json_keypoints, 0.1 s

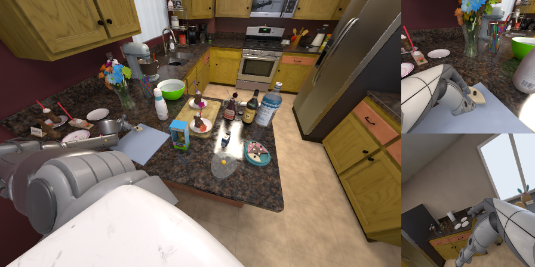R 442 -393 668, 89 20 -42, 28 -95 13, 104, tips 9 -10 133, 25 112 135, 7 113 135, -11 113 131. L 280 858 73, 57 -1 -82, 0 -100 1, 10, tips 15 -32 135, 16 -69 136, 7 -47 80, -11 -43 71. Base. Head 43 45. Camera 110 57 700, 51 48 -71, 69 -73 0
{"right": {"points": [335.1, -416.6, 718.1, 424.6, -333.7, 660.3, 458.6, -451.5, 676.3], "thumb": [8.8, -10.0, 133.1], "index": [24.9, 112.2, 134.9], "middle": [6.5, 112.7, 135.3], "ring": [-11.4, 113.1, 131.3]}, "left": {"points": [211.6, 859.4, 171.1, 280.1, 843.4, 72.7, 280.0, 873.2, 72.3], "thumb": [15.5, -32.2, 134.5], "index": [16.2, -69.4, 136.0], "middle": [6.7, -46.9, 80.0], "ring": [-10.7, -43.5, 71.4]}, "base": [0.0, 0.0, 0.000], "head": [0.758, 0.792]}

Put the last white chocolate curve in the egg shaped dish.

{"right": {"points": [335.7, -416.3, 717.8, 425.2, -333.4, 660.0, 459.1, -451.3, 675.9]}, "left": {"points": [214.6, 879.0, 161.4, 281.4, 863.6, 61.7, 281.3, 893.3, 61.5], "thumb": [15.3, -32.1, 134.5], "index": [16.1, -69.3, 135.9], "middle": [6.3, -47.2, 79.6], "ring": [-10.6, -43.2, 70.9]}, "base": [0.0, -0.1, 0.000], "head": [0.756, 0.792]}
